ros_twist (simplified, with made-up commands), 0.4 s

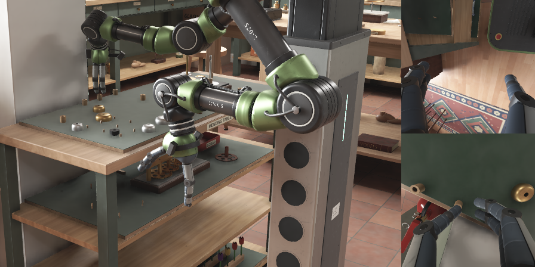R 752 -178 62, 0 -1 -100, -58 82 -1, 22, tips 0 -20 146, 12 19 147, -12 18 147. L 176 218 -9, 39 -2 -92, -92 5 -39, 126, tips 0 75 145, 12 -74 147, -12 -74 147. Base. Camera -637 1313 565, 52 -79 -31, -83 -55 3

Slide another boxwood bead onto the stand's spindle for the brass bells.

right_twist: {linear: {x: -0.001, y: -0.001, z: 0.000}, angular: {x: 0.00, y: 0.00, z: 0.00}}
right_gripper: {position: 0.022}
right_thumb: {thumb_x: 0.000, thumb_y: 0.000, thumb_z: 0.000}
right_index: {index_x: 0.000, index_y: 0.000, index_z: 0.000}
right_middle: {middle_x: 0.000, middle_y: 0.000, middle_z: 0.000}
left_twist: {linear: {x: 0.000, y: 0.001, z: 0.000}, angular: {x: 0.00, y: 0.00, z: 0.00}}
left_gripper: {position: 0.126}
left_thumb: {thumb_x: 0.000, thumb_y: 0.000, thumb_z: 0.000}
left_index: {index_x: 0.000, index_y: 0.000, index_z: 0.000}
left_middle: {middle_x: 0.000, middle_y: 0.000, middle_z: 0.000}
cmd_vel: {linear: {x: 0.005, y: 0.158}, angular: {z: -0.003}}
